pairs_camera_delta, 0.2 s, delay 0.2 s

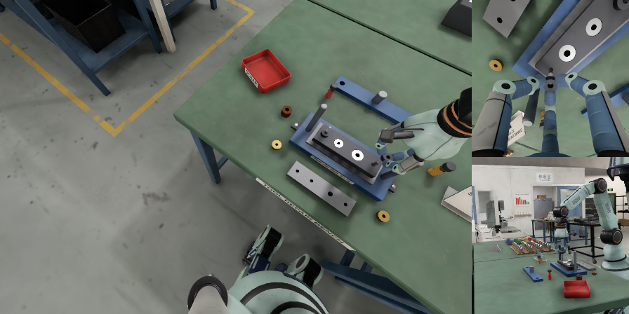R 357 -1 464, 0 37 93, 43 -84 33, 16, tips 0 -16 146, 15 8 146, -14 8 146. Base. Camera 534, 0 -36 -93

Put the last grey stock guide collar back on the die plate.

position x=+0 y=+1 z=+3 rotation rx=+0.1 ry=-0.1 rz=+0.0 grip=-15 thumb thumb_x=+0 thumb_y=+6 thumb_z=-2 index index_x=-9 index_y=-4 index_z=-4 middle middle_x=+8 middle_y=-4 middle_z=-3 | base forward=+0 left=+0 turn_left=+0.0
